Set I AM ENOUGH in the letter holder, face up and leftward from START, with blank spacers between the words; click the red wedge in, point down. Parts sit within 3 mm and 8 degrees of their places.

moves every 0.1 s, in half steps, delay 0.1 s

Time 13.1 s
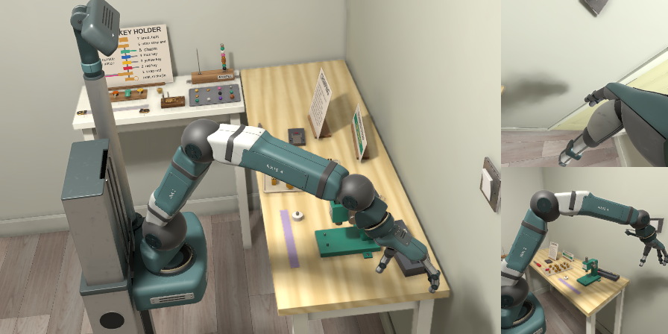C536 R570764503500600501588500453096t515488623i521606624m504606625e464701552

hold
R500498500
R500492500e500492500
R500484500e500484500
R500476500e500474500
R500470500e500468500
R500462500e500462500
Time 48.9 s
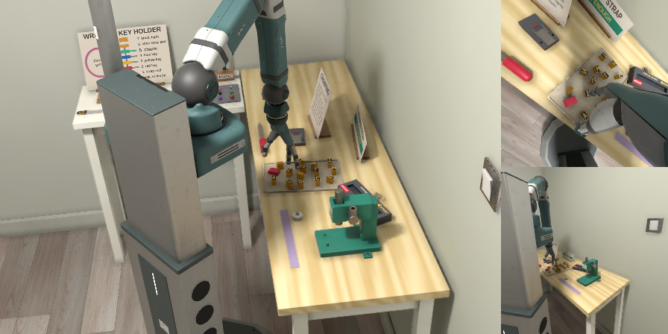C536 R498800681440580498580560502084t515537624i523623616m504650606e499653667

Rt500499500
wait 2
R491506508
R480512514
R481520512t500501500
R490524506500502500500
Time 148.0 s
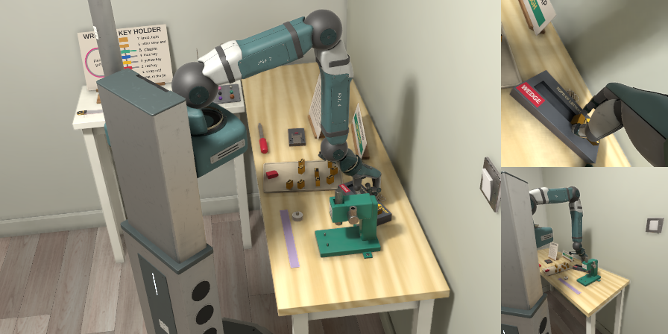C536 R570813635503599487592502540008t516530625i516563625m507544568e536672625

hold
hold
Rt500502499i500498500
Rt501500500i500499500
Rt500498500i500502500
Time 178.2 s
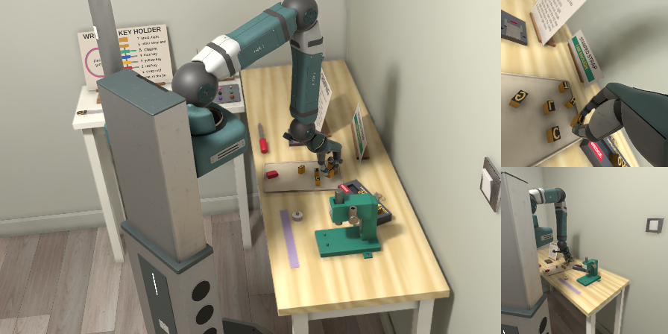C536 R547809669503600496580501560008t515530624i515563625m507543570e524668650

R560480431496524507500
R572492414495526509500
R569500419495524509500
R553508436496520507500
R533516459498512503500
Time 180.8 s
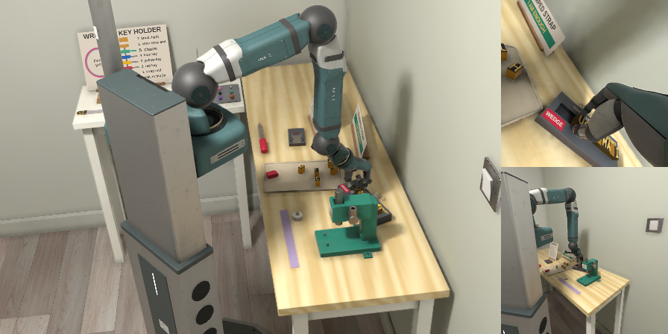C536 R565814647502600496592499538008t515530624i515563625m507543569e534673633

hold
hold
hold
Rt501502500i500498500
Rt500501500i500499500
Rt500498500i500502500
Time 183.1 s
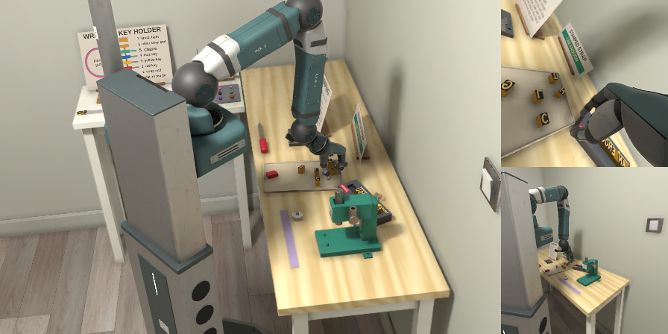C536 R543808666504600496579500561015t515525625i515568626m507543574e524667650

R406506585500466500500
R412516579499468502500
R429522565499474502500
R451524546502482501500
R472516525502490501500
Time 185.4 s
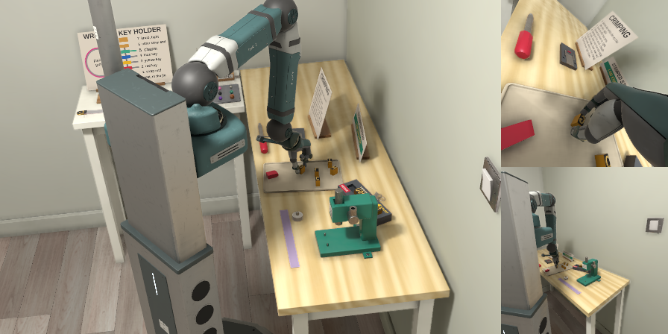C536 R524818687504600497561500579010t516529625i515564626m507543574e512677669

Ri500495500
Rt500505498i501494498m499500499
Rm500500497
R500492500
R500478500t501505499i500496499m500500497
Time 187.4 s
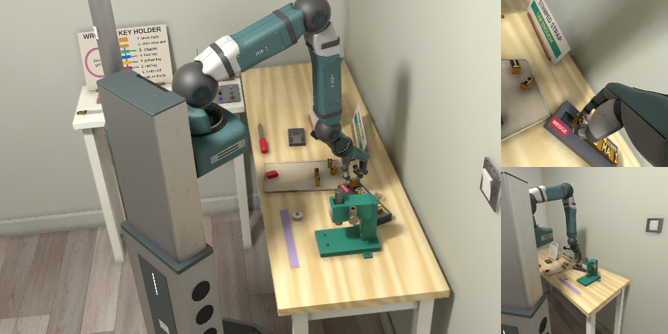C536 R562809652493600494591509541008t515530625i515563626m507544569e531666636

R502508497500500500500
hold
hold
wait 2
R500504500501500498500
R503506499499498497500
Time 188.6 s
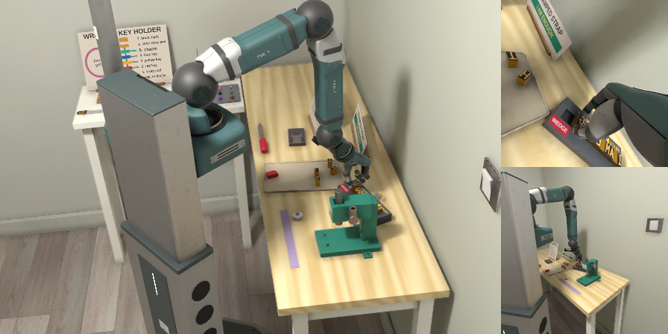C536 R563812651494600493591508541008t515530625i515563626m507544569e532670636

R499504497503500490500
R496506495503500490500
R497506494503500490500
R498504495502500492500
R498500495
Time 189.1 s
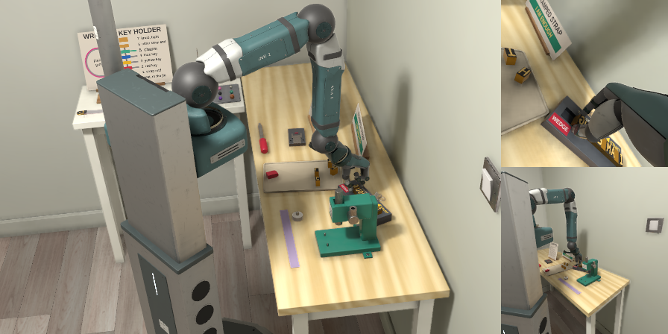C536 R563814650502600496591499542008t516530625i515562626m507544569e533673635

R499500497
R501500498
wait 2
Rt500503499i501496499
Rt500501500i500499500
Rt500499500i500501500
Rt500497500i499503500
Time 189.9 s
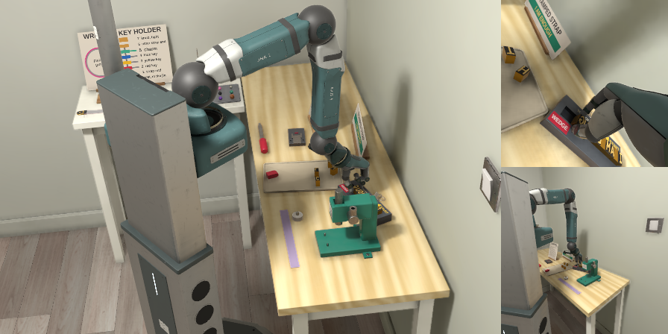C536 R563814650503600496591499542009t516529625i515563626m507544569e533673635

Rt500495500i500505500
Ri500506500m500500502
Rt500498500i500504500
Ri500501500m500500502
R500498500m500500502
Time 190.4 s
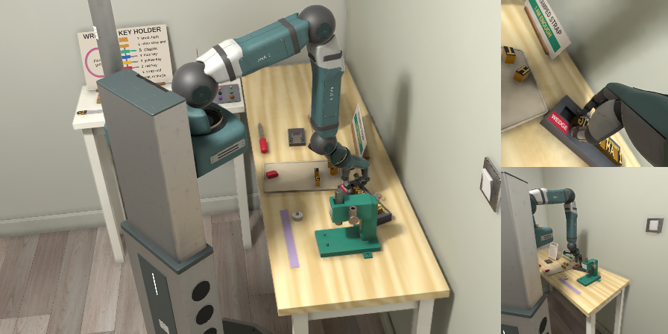C536 R563814650503600496591499542017t516525625i515569626m507544571e533673635

R500488500t500501500m500500502
R498478503m500500502
R488474521500494500500m499500502
R476478542500490500500
R465486570502484501500m500500501
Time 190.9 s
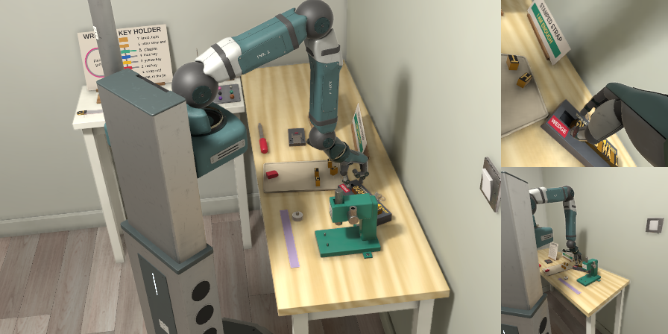C536 R561809654503600496589499545016t516525625i515569626m506543573e531668638

R455498592502480504500
R449512602502476504500
R448520599501476503500
R459524580502482501500
R471520555502488501500
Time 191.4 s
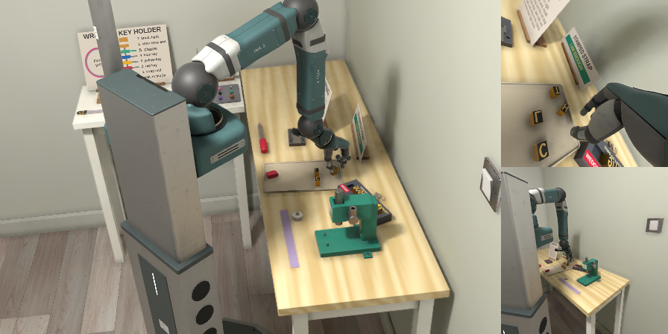C536 R549812678502600498579500562016t516526625i515569626m507543574e523671654

R484512528
hold
hold
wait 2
R506506506
R510512510
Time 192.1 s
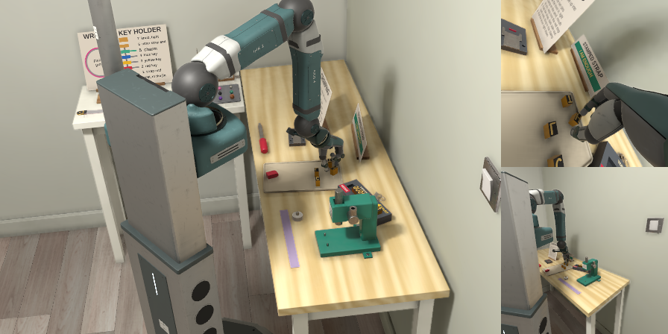C536 R548813681501600498578500563016t516526625i515569626m507543574e522673656

R508516509500500500500
R504516505
R502512501
R502510501
hold
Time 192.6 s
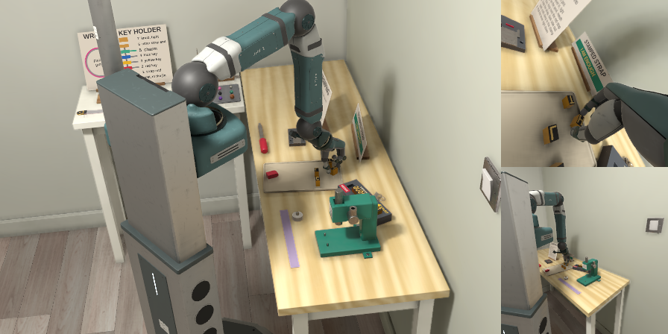C536 R549817682501600499578500563016t516526625i515569626m507543574e522677657

R500502500
hold
hold
Rt499506500i500492500
hold
Rt500506499i501492499
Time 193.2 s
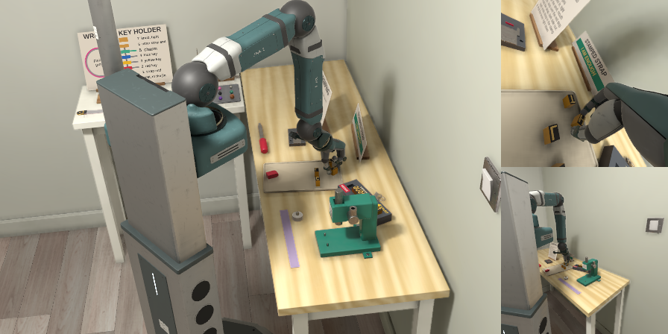C536 R550818682501600499578500563009t515529625i515564626m507543574e522677657

Rt500501499
Rt501505499i501493498m500500499
Rm500500497
R500492500t501506499i500495499
R500480500m500500497
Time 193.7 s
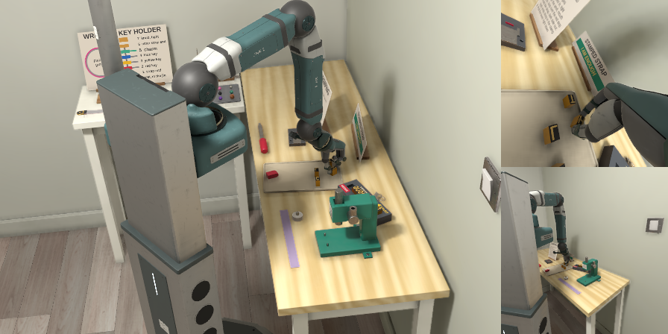C536 R550817682501600499578500563009t515529625i515562626m507543571e522677657

R501464498
R501452494500502500500m500500497
R510454474499508502500
R524466442497516505500
R538480413495522509500
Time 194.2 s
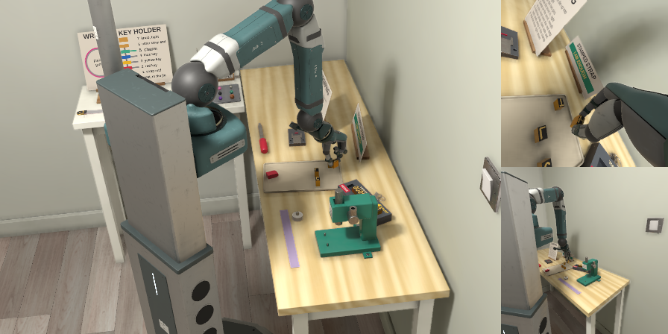C536 R553807674499600498582502557008t515529625i515562626m507544568e522666652

R546490395495528509500
R541502399495526509500
R534510420496522507500
R521516450498514503500
R509520475
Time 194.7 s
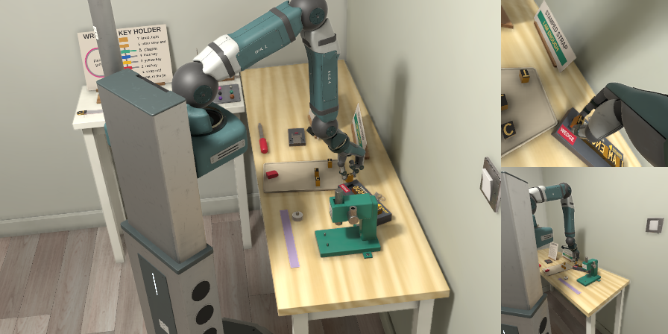C536 R560808656492600496591509541008t515529625i515562626m507544568e530665638

R502516492
R501508498
hold
hold
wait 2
R503502499498498499500
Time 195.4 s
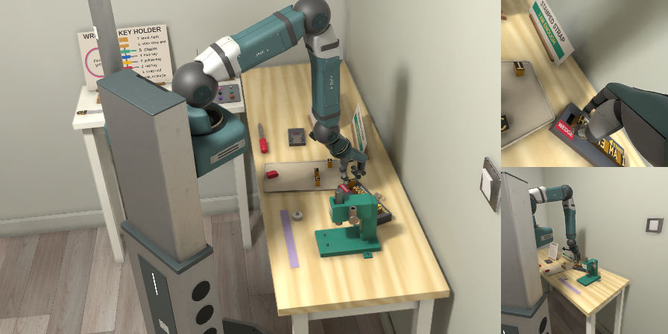C536 R561810655492600496591509540008t515529625i515562626m507544568e531667638

R505506498
R505508498498498499500
R504506500
R504504500
R504504500501500498500
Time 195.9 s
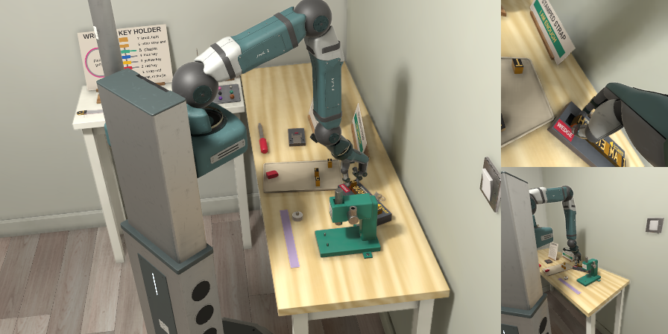C536 R562812654493600494590509542008t515529625i515562626m507544568e531669638

R503506499503500495500
R499504497503500490500
R496504495504500489500
R497506494503500490500
R498504495501500494500
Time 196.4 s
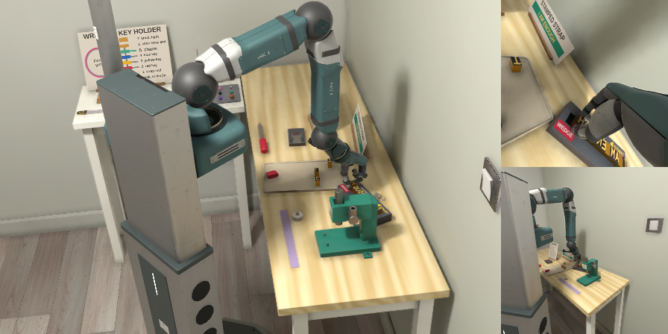C536 R562813654500600497591501542008t516529625i515562626m507544568e532672638

R500502496500500496500
R499500497t499505499
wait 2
Rt500502499i501497499
Rt501500500i500499500
Rt500498500i499502500
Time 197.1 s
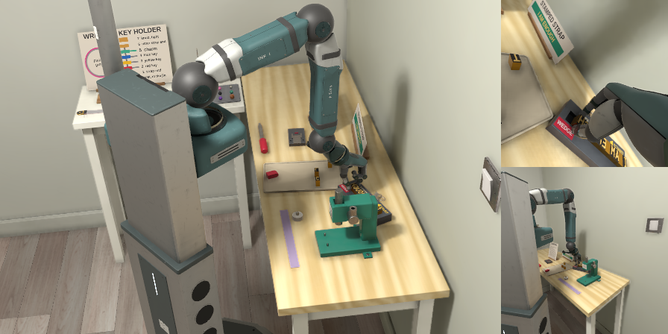C536 R562813653502600497591499542009t515529625i515562626m507544568e533673637

Rt500496500i499504500
Rt500494500i500508499m500500502
Rt500497500i500506499
Rt500500499i500503500m500501503
Rt500501500m500500502
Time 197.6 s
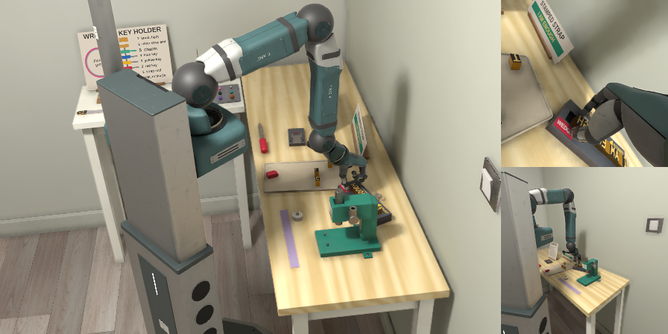C536 R562813653502600497591499542018t515524625i515569625m507544570e533673637

R500494500i500499500m500500502
R500480500m499500502
R491474504498494499500m499500502
R473476510496486495500m500500502
R449486522491472488500
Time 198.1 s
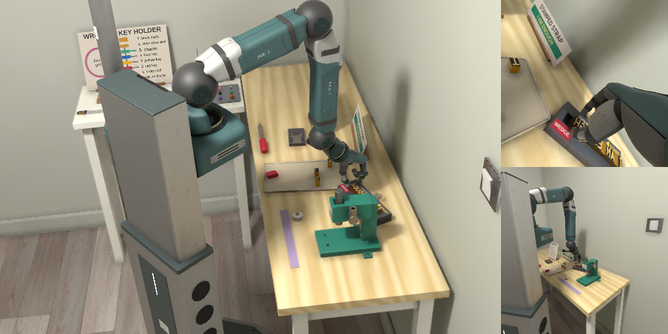C536 R561810654503600496590499544017t516525625i515569626m506544573e531669638

R421494534487458483500m500500501
R397500543483444477500
R379502551480434470500
R371504553480428466500
R366504553481424464500
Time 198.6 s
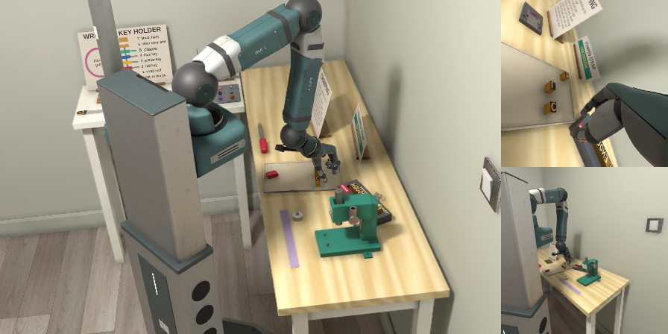C536 R538808663527596489559492581016t516525625i515569626m506543574e522673656

R366504553484422463500
R367504551485420462500
R375510546489426462500
R391520539494434467500
R416528531497450473500
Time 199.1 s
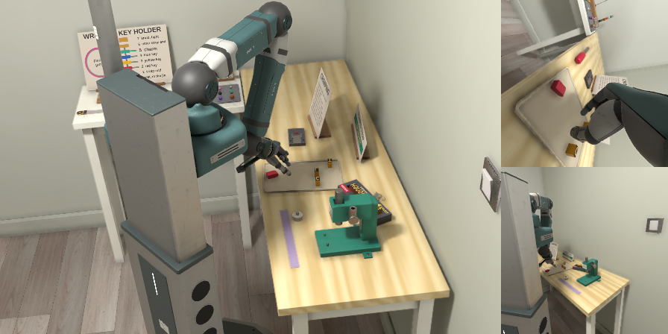C536 R506809676560579508492496600016t516525625i515569626m506543574e500689679

R443528520498466483500
R468520512499480490500
R485510506
hold
hold
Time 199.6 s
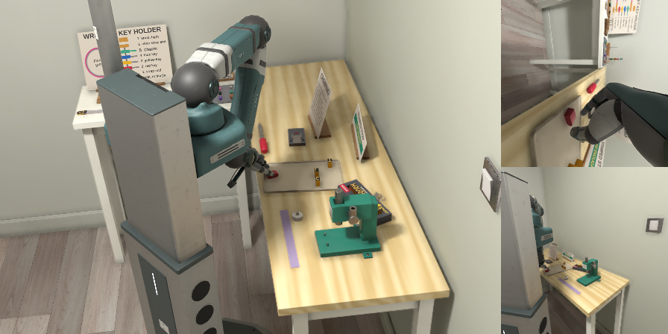C536 R496814680566572521469500595016t516525625i515569626m506543574e492696683

hold
hold
R499510506504494493500
R498522512506488485500
R497528510
R500526504
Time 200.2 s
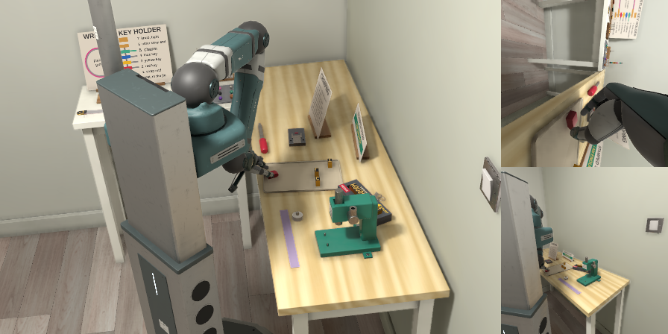C536 R496817682569567526464500593016t516525625i515569626m506543574e491702684

R499520502
R500514500500500500500
hold
hold
hold
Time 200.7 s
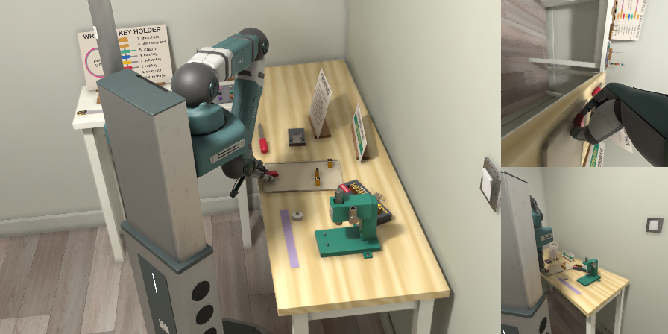C536 R496820682570567527464500593016t516525625i515569626m506543574e490705683

Rt499506500i500494500
hold
Rt500506500i500494500
Rt500505500i500494500
Rt500503499i500497499
Rt501504498i501495498m500500498
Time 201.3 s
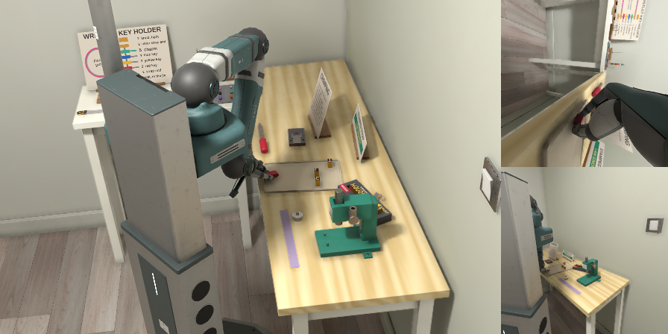C536 R496820682569567526464500593008t515530625i515563626m506543574e490705683

R500496500m500500497
R500486500
R500472500t500504499i500497499m500500497
R500456500
R501448498
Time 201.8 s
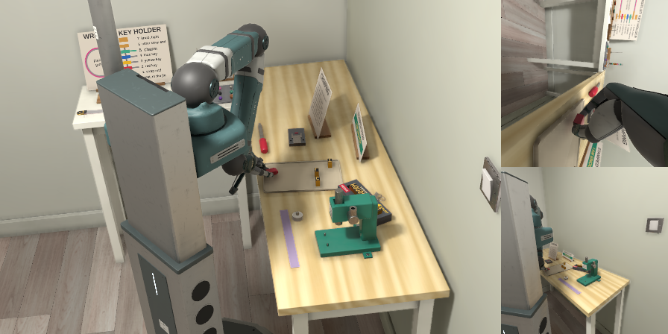C536 R496815682569567526464500593009t515530624i515563625m506544570e491700684

R503444499
R514450496500508504500
R532458493499520513500t500505499m500500498
R556472486502536524500
R582484477503554536500
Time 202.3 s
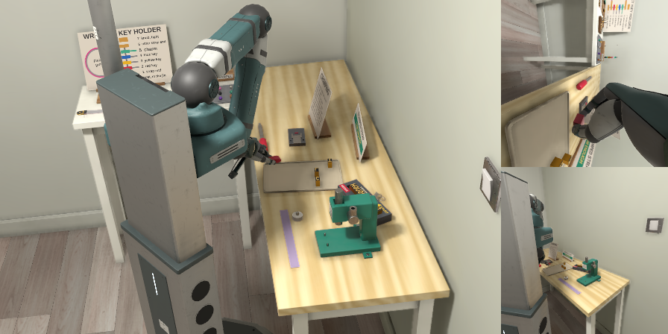C536 R502803680566573517478497597008t515530624i515563625m506544568e497684681

R604492471505568544500
R617494468509576549500
R625494463511582550500
R628494460514582549500
R628496457516582546500
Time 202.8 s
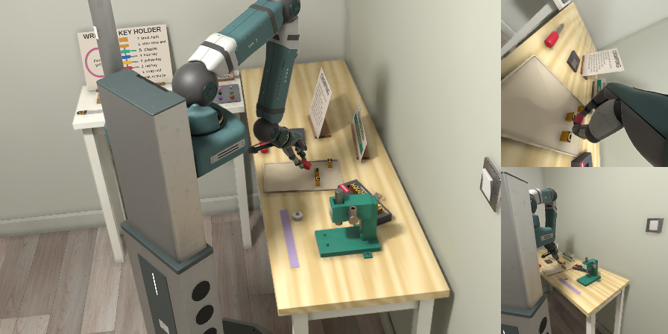C536 R530803671529595491547494588008t515530624i515563625m506544568e516666659

R627498455515580543500
R617498456515572538500
R598498461513562530500
R572502470509546521500
R546510480506528513500
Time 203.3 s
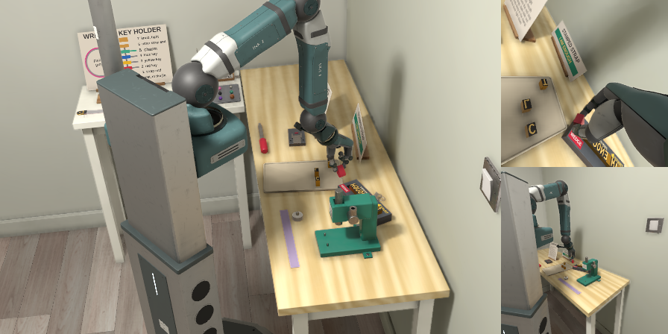C536 R555803662493600497589507546008t515530624i515563625m506544568e526661642

R523516488503514506500
R507520495
R504516498
hold
hold
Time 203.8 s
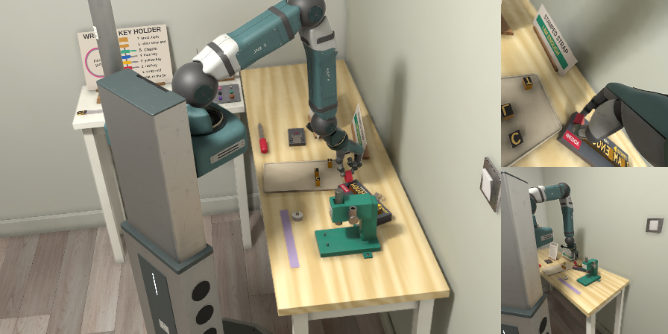C536 R558807661490600499591509540008t515530624i515563625m506544568e528664641

hold
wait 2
R502508497
R504516493498498499500
R506512490
R506500490498500499500
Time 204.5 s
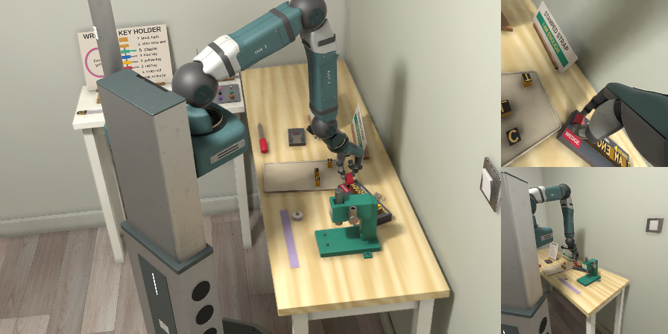C536 R559809659491600497591509541008t515530624i515563625m506544568e529666641

R504496489
R504498489498500499500
R506502494
R504504500
R503504502
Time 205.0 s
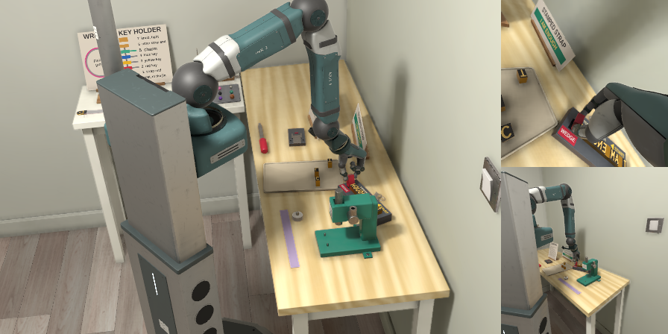C536 R560809658491600497591509541008t515530624i515563625m506544568e529666639

R504506500501500498500
R503506499501500494500
R498506495503500490500
R496504491504500489500
R496504491503500490500
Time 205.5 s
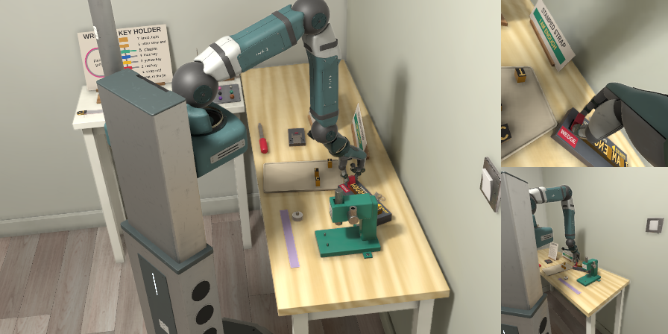C536 R560810657498600499591502541008t515530624i515563625m506544568e530669639

R498506492501500494500
R499508493
Rt499503499i501495499
hold
hold
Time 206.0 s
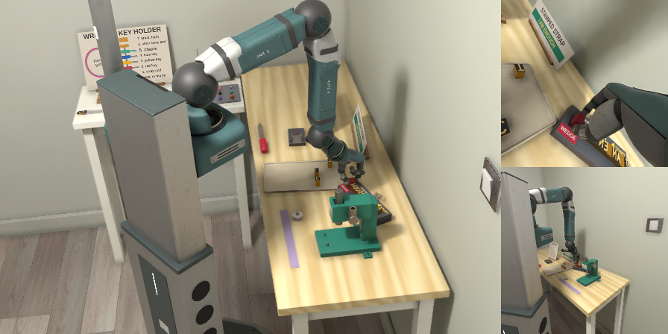C536 R560811656500600500591500541008t515530624i516563625m506544568e531670639

Rt500510498i501490497
R499500497t501519494i503481493
R499502497t502526490i504474489m500501498
R501506498i505474489m500500497
R500510500m500500497
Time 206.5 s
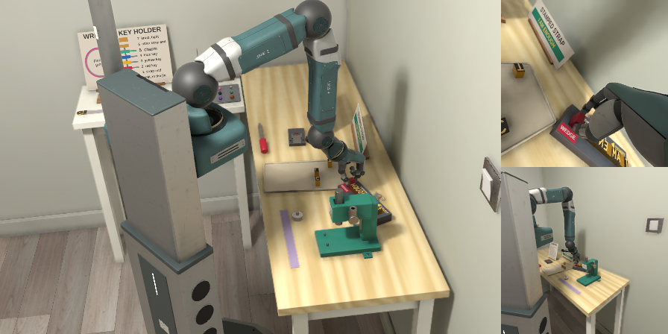C536 R561812656500600499591500541006t514533623i520562625m506544566e531671639

R497512501t504524491i500473488m500500497
R498514499500500500500t505525491i505474489m500501498
R499518497
R498522499
R498526499
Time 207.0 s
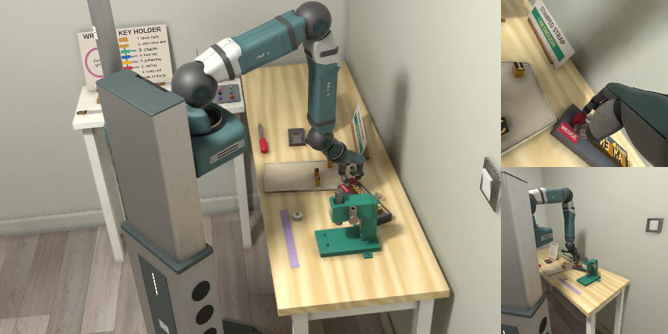C536 R561812656501600500591499541006t513532624i515562625m506545563e532672639

R498528499
R498528499
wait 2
R498520499
R498514499
R498508499
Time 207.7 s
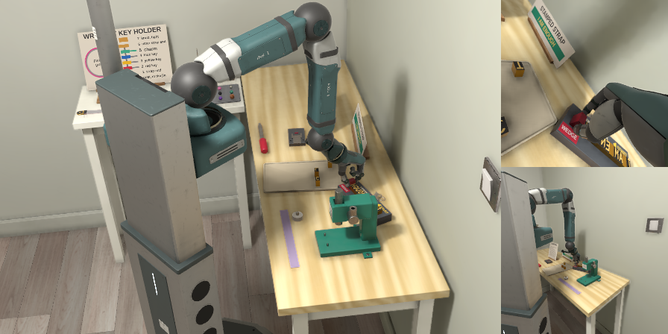C536 R561813656501600500591499541007t513532624i516561624m506545563e532672639

R498502499
R498498499
R498496499
hold
hold
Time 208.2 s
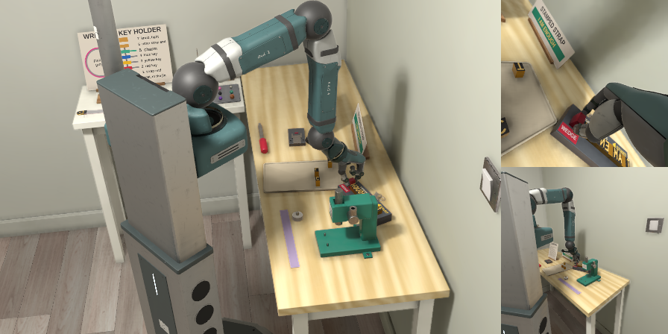C536 R561812656500600500591500541007t514532624i516562625m506545563e531671639

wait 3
Rt502513496i502487496
Rt499500500i500499500
Rt500498500i500502500
Rt500496500i500504500
Rt501490500i500509500m500500502
Ri499510500m500499506
Rt501494500i499505500m500500506
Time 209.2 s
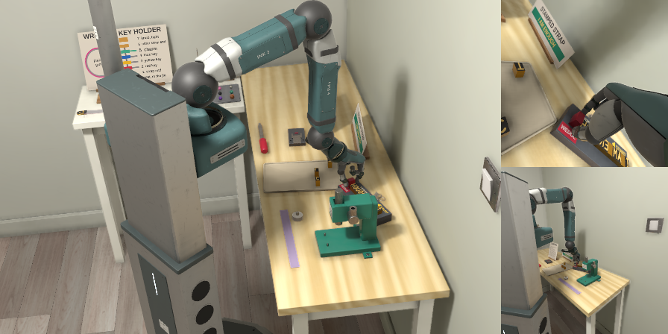C536 R560812656500600500591500541020t514523624i515571625m506544565e531671639

Rt501498500i500501500m500500506
R500494500m500500505
R500486500m500500502
R500474500m500500502
R500456500m500500502
